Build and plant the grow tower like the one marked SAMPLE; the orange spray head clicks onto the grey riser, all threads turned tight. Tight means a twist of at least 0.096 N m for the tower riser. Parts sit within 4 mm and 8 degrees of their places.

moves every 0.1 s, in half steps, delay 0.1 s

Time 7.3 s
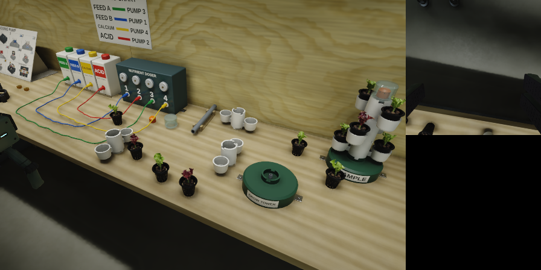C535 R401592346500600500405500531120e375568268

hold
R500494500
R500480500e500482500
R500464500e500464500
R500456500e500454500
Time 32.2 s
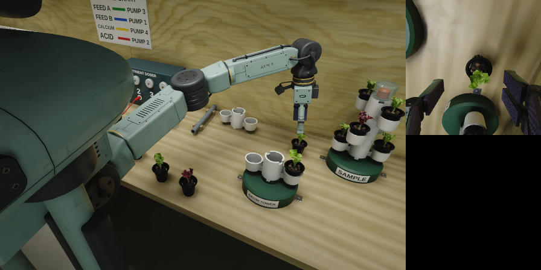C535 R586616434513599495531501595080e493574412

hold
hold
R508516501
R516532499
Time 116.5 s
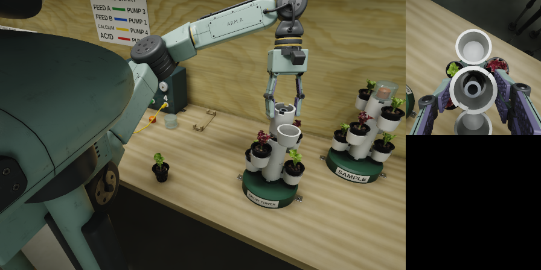C535 R554578391500594466400500500056e469552418

hold
R500500502
R500504502
R500508502500498500500
R500512502
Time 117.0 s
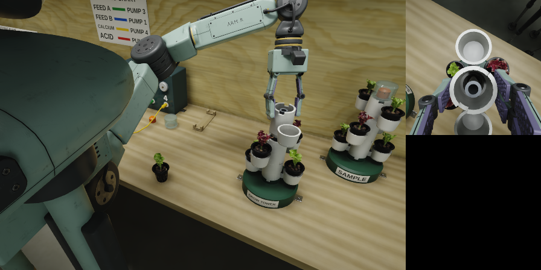C535 R554578392500594466400500500056e469553418

R500512502
R500512500
R500510500
R500510500
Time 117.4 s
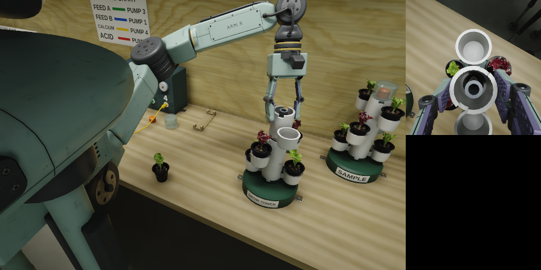C535 R554581392501594466400500499056e469554418

R500510500
R500512500
R500512500
R500510500
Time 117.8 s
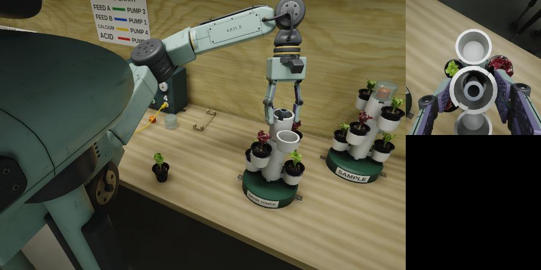C535 R554583392501594466400500499056e468555419

hold
hold
R500500500
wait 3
R500500500500500500518
hold
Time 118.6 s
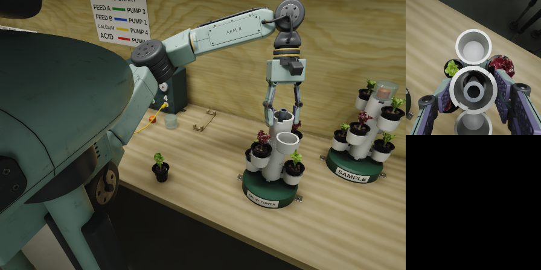C535 R554584392501594466400500499056e468556420

hold
hold
hold
hold
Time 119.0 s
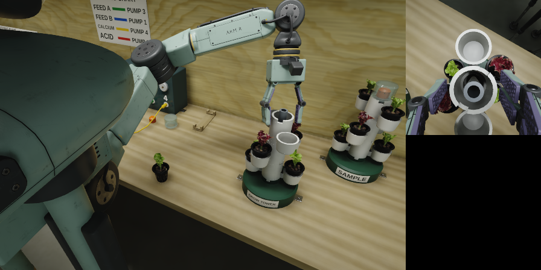C535 R554584392501594466400500499074e468556420

R500496500
R500476500
R496452499
R484428501
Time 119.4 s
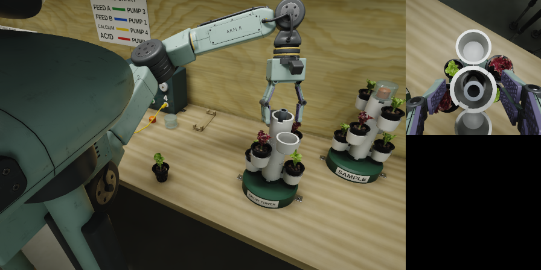C535 R554583392500594466400500499074e468555419

R464422502502500500506e481458485
R434456505506500501500
R408498508506500501500
R400534509506500501500
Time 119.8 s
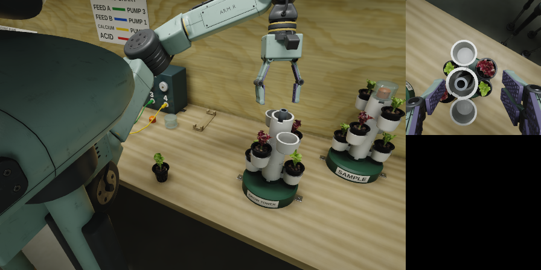C535 R546569392501595468400500499080e463548417

R398550509506500501500e393520527
R402556507506500501500e394522520
R404556506504500501500e399528515
R402556507504502501500e400532509
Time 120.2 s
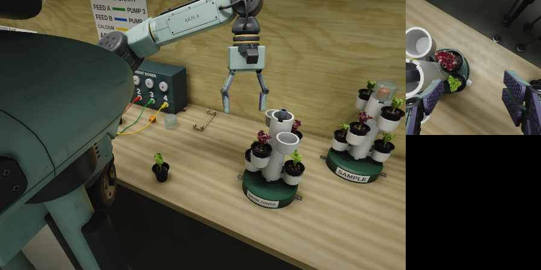C535 R526578394501596473400501498080e442552423

R402558509506502501500
R402558509506500501500
R402558507507500503500
R404554506507500503500
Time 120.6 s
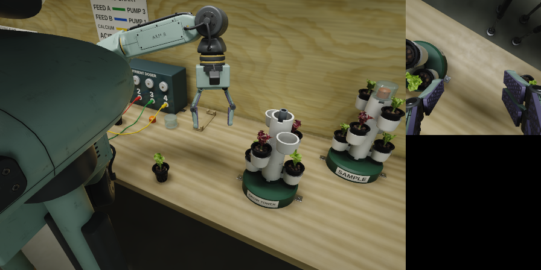C535 R505590396501597477400501499080e420559424

R406554508506500501500e400536473
R404556508506500501500e391516454
R402558509506502501500e391520446
R406560506506502501500e397512434
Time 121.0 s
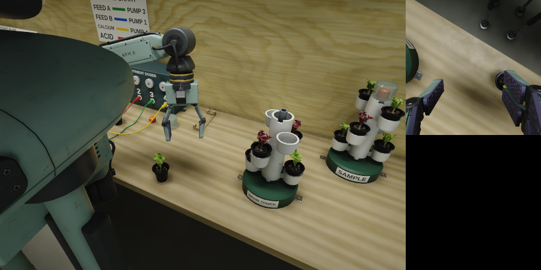C535 R486601398501598482400501498080e399566418

R418562506504500501500e410514434
R442560504e441518453
R466552502502500502500
R486532500
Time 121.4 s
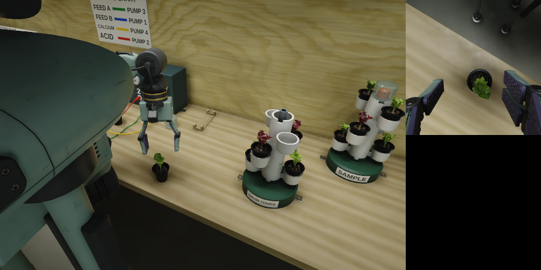C535 R469614399501599485400501499080e379571406

R496510501
hold
hold
R499514508
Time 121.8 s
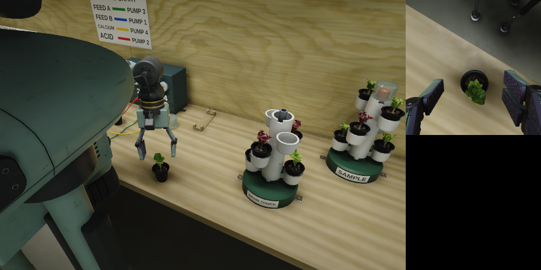C535 R467618399500599486400500499080e378573405

R497530517
R497546519
R497556517
R498560511
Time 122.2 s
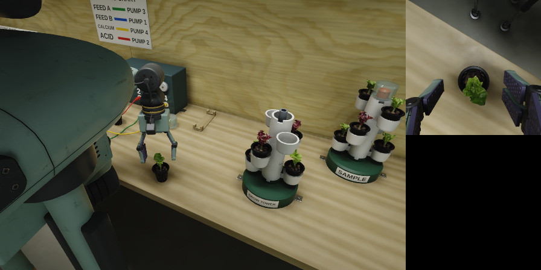C535 R466625402500599486400500499080e377576405

R499558504
R500546500
R500532500
R500516500
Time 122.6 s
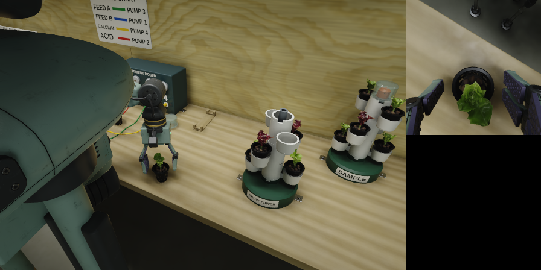C535 R466636403500599486400500499080e376583406

hold
hold
R500500500500500500472
hold
hold
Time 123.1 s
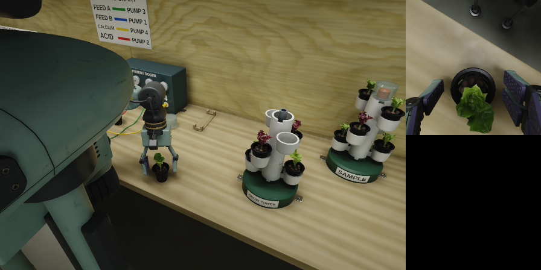C535 R466637403500599486400500499080e376584406

hold
hold
hold
hold
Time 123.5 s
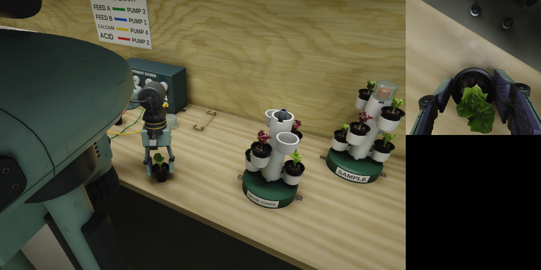C535 R466637403500599486400500499056e376584406

hold
R500478500
R502452500
R515428495e518452509
R531414491
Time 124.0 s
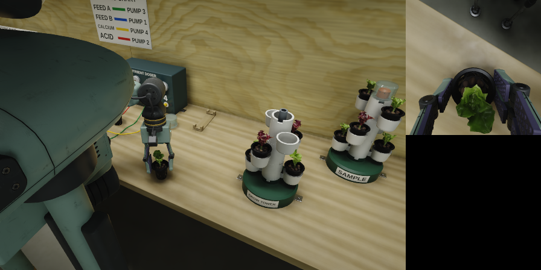C535 R466633403500599486400500499055e376582406

R548408486
R558410482
R564410481
R564410481
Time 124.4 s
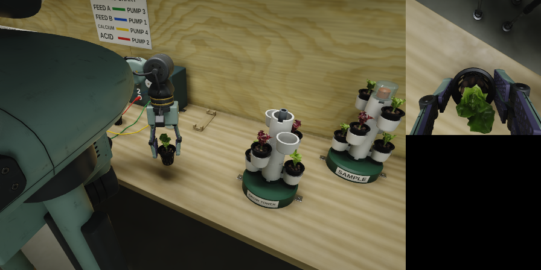C535 R475615401500599486400500499055e386569411

R566410481e572432518
R568414480e575432511
R572422480e579444513
R577426479e594470526
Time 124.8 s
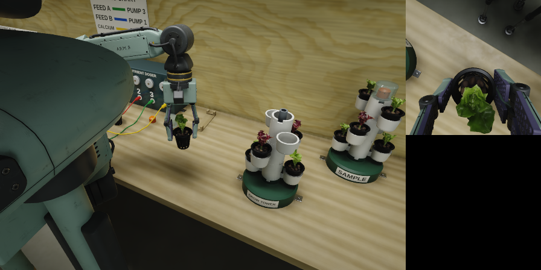C535 R489596396500599486400500499055e401555415

R585432475e604478529
R589440473e612488527
R593450472e612482515
R597458471e615488509
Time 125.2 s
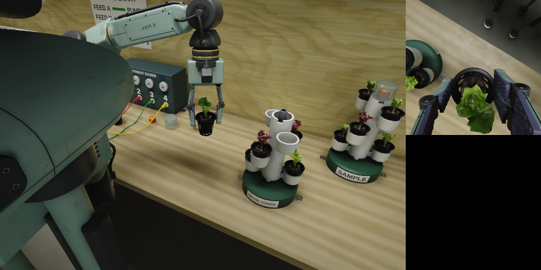C535 R505581391500599486400500499055e422549420

R600468471e620494504
R602478470
R602484470
R604486470e612502481
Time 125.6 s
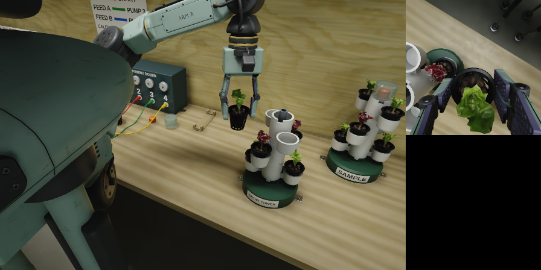C535 R526574385500599485400499499055e447547420

R604492470e614512478
R599500473e599508473
R572510480e565502477
R546516486502502498500e538504485
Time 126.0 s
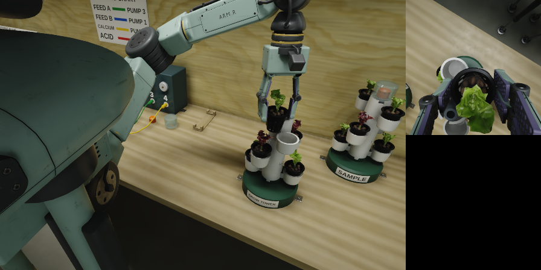C535 R547572378499599485400499499055e469547415

R522514496
hold
R500502502
hold
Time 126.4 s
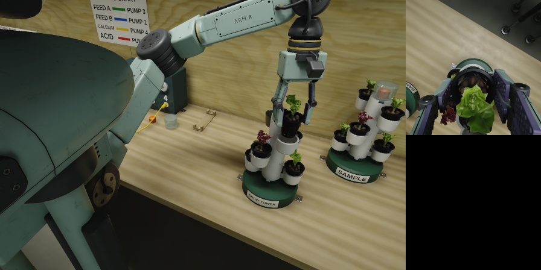C535 R554574376500599486400500500055e475548412

R500504500
R500516500
R500530502
R500540502
